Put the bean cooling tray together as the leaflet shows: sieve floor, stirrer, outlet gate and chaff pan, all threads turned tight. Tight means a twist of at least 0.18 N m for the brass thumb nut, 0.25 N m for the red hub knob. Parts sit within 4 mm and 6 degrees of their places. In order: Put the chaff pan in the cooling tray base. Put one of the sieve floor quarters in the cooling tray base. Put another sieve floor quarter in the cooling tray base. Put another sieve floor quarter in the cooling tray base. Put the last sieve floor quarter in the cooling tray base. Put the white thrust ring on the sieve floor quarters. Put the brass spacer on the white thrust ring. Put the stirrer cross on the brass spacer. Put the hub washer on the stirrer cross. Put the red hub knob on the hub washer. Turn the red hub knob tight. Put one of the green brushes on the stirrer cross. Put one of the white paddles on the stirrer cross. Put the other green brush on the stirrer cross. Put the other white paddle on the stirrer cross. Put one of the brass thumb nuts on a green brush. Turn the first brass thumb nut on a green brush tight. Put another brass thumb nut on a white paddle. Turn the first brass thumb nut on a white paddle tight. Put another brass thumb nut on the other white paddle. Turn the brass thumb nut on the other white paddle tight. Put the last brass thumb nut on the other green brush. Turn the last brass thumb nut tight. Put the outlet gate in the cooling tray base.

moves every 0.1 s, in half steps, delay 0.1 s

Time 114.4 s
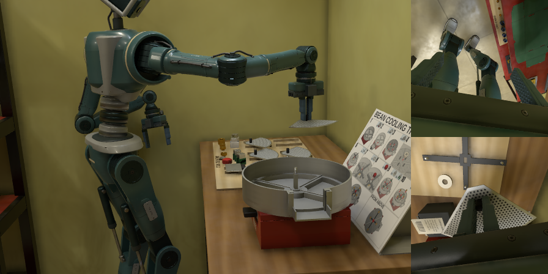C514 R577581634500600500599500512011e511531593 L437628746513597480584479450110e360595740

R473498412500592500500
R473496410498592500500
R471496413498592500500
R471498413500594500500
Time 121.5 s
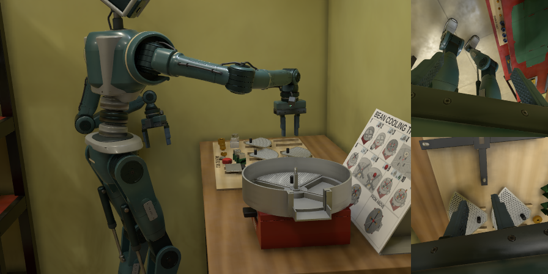C514 R571604678500600500401500484038e523542620 L437628746513597480584479450110e360595740

R517532603
R513544585502498500500
R510548555
R505546528500498498500
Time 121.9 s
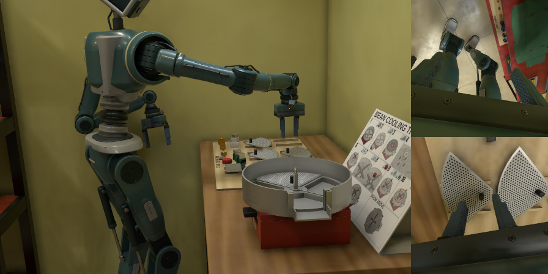C514 R573613697500600500402500482041e524546640 L437628746513597480584479450110e360595740

R503530508
hold
hold
hold
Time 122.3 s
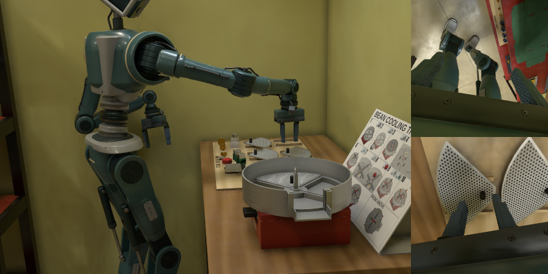C514 R573616697500600500402500482041e524548642 L437628746513597480584479450110e360595740

R496514504500500500489
R493528507500500500484
R491538507
R494540505
